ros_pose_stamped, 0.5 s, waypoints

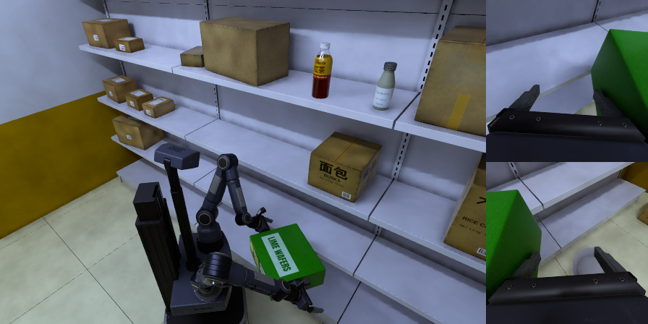R 537 -312 641, 73 16 -67, 21 -98 0, 107. L 433 118 643, 78 17 -61, 21 -98 -1, 107. Camera 230 -1009 1880, 4 83 -56, 100 -8 -5
right_pose: {position: {x: 0.5372, y: -0.3121, z: 0.6409}, orientation: {x: -0.908, y: -0.099, z: -0.405, w: 0.042}}
right_gripper: {position: 0.1066}
left_pose: {position: {x: 0.4335, y: 0.1179, z: 0.6425}, orientation: {x: -0.892, y: -0.093, z: -0.440, w: 0.050}}
left_gripper: {position: 0.1066}

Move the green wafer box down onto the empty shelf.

right_pose: {position: {x: 0.5744, y: -0.2248, z: 0.6209}, orientation: {x: -0.906, y: -0.103, z: -0.407, w: 0.049}}
right_gripper: {position: 0.1100}
left_pose: {position: {x: 0.4383, y: 0.1777, z: 0.6225}, orientation: {x: -0.892, y: -0.102, z: -0.438, w: 0.052}}
left_gripper: {position: 0.1100}
